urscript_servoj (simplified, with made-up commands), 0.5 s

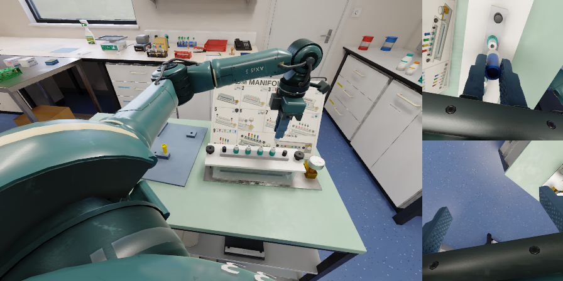R joints 151 25 -119 87 -38 97 -130, 397 -126 442, 0 0 -100, 0 100 0, 110. L joints 88 42 -77 86 -93 102 -4, 520 232 198, 0 0 -100, -75 -67 0, 18. Torso joints 474. Base. Head 47 40. Camera 87 62 512, 52 56 -64, 74 -68 0
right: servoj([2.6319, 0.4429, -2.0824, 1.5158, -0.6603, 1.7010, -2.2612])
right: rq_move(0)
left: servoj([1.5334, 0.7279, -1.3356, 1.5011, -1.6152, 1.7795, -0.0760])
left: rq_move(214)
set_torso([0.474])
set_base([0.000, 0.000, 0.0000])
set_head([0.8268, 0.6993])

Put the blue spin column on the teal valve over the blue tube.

left: servoj([1.5024, 0.7333, -1.3453, 1.5041, -1.6353, 1.7470, -0.0823])
left: rq_move(255)
set_head([0.8245, 0.6989])
